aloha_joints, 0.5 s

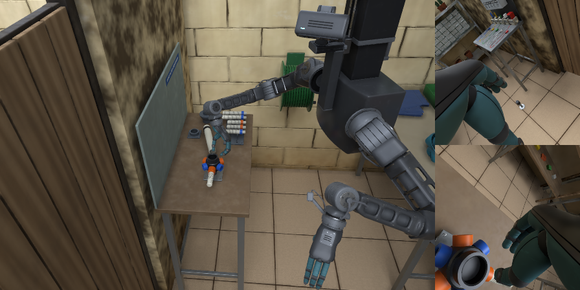R joints 26 47 -31 95 82 -91 -135, 491 -269 976, 44 23 -87, -82 49 -29, 33, tips 15 22 124, 20 71 125, 5 71 125, -12 71 122. L joints -42 54 54 138 40 -95 62, 345 529 1163, 5 0 -100, -60 -80 -3, 96, tips 15 12 123, 21 -106 124, 4 -106 125, -13 -107 122. Torso joints 491. Base. Camera 679 1019 2054, -11 -77 -62, -98 18 -4
[-0.725, 0.940, 0.935, 2.407, 0.696, -1.658, 1.089, 1.00, 0.015, 0.012, 0.123, 0.021, -0.106, 0.124, 0.004, -0.106, 0.125, -0.013, -0.107, 0.122, 0.454, 0.819, -0.535, 1.659, 1.431, -1.588, -2.348, 0.35, 0.015, 0.022, 0.124, 0.020, 0.071, 0.125, 0.005, 0.071, 0.125, -0.012, 0.071, 0.122, 0.491, 0.000, 0.000, 0.000]

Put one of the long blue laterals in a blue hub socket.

[-0.724, 0.943, 0.935, 2.406, 0.695, -1.659, 1.091, 1.00, 0.015, 0.012, 0.123, 0.021, -0.106, 0.124, 0.004, -0.106, 0.125, -0.013, -0.107, 0.122, -0.081, 1.185, -0.112, 1.832, 1.764, -1.279, -2.219, 0.35, 0.015, 0.023, 0.124, 0.020, 0.071, 0.125, 0.005, 0.071, 0.125, -0.012, 0.071, 0.122, 0.490, 0.000, 0.000, 0.000]
